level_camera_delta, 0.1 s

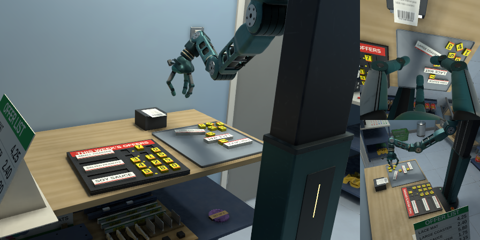R 27 396 1551, 0 100 -1, 98 0 20, 52, tips 0 -34 153, 30 17 152, -29 17 153. Base. Camera 1377, 2 32 95, 100 -5 0

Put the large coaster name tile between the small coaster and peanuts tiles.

R500516500500500500499t500500500i500500500m500500500 B500500500
